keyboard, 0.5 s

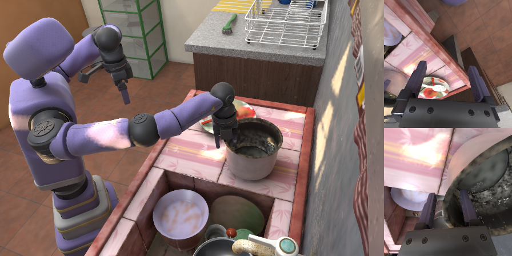R 55 623 613, 5 100 -1, 100 -5 3, 39. L -252 503 734, 0 100 0, -41 0 91, 68. Camera 721, -5 67 74, 100 8 0

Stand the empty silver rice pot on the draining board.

R> a29 r80 s1 z5
